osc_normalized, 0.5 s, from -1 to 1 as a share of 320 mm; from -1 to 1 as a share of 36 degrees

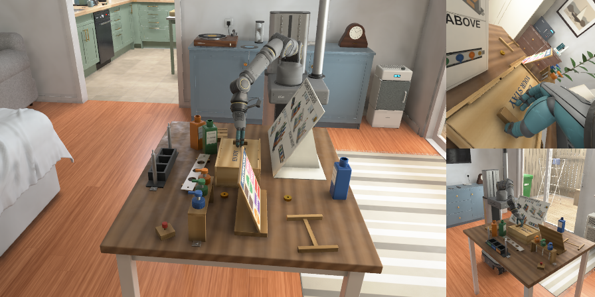R 653 -239 92, 0 0 -100, 100 -1 0, 35, tips 12 13 105, 17 61 106, 3 61 106. Base. Camera 1919 -211 692, -89 -7 -44, -8 100 1

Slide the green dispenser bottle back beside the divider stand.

[-0.025, 0.000, 0.145, 0.000, 0.000, 0.000, 0.30, -0.001, -0.014, 0.002, 0.000, 0.000, 0.000, 0.000, 0.000, 0.000, 0.000, 0.000, 0.000]
